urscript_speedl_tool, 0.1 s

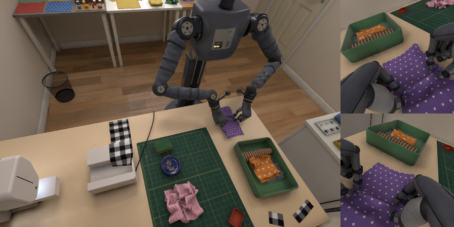R 415 912 605, 33 94 10, 34 -1 -94, 5, tips 15 32 124, 16 59 126, 7 44 75, -10 40 66, -21 39 60. L 513 912 637, -37 93 -6, -15 1 99, 1, tips 17 -31 125, 17 -52 126, 6 -43 74, -10 -40 66, -22 -39 59. Base. Camera 1677, 6 81 58, 100 -8 0

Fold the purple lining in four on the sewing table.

speedl(in_tool([0.000, 0.000, 0.000, 0.00, 0.00, 0.00]), a=5) # right
rq_move(255) # right
set_thumb([0.002, 0.018, 0.001]) # right
set_index([0.000, 0.000, 0.000]) # right
set_middle([0.000, 0.000, 0.000]) # right
set_ring([0.000, 0.000, 0.000]) # right
set_little([0.000, 0.000, 0.000]) # right
speedl(in_tool([0.000, 0.000, 0.000, 0.00, 0.00, 0.00]), a=5) # left
rq_move(255) # left
set_thumb([0.000, 0.000, 0.000]) # left
set_index([-0.002, -0.011, 0.004]) # left
set_middle([0.000, 0.000, 0.000]) # left
set_ring([0.000, 0.000, 0.000]) # left
set_little([0.000, 0.000, 0.000]) # left
set_base([0.000, 0.000, 0.00])
